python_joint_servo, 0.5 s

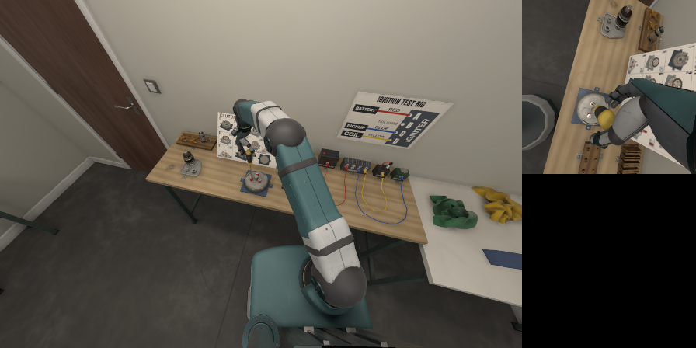R joints -24 54 62 64 -24, 605 244 277, -40 -45 -80, 53 60 -60, 67, tips 15 6 124, 24 88 126, 6 87 125. Torso joints 833. Base. Head 1 54. Camera 13 174 925, 59 1 -81, 2 -100 0
arm.servo_j([-0.420, 0.948, 1.075, 1.115, -0.419])
arm.gripper.move(0.067)
arm.move_thumb(0.015, 0.006, 0.124)
arm.move_index(0.024, 0.088, 0.126)
arm.move_middle(0.006, 0.087, 0.125)
torso.move(0.833)
base.move(0.000, 0.000, 0.000)
head.move(0.017, 0.943)

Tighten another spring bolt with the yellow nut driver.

arm.servo_j([-0.475, 0.873, 1.217, 1.048, -1.461])
arm.move_thumb(0.015, 0.005, 0.124)
arm.move_index(0.024, 0.088, 0.125)
head.move(0.015, 0.941)
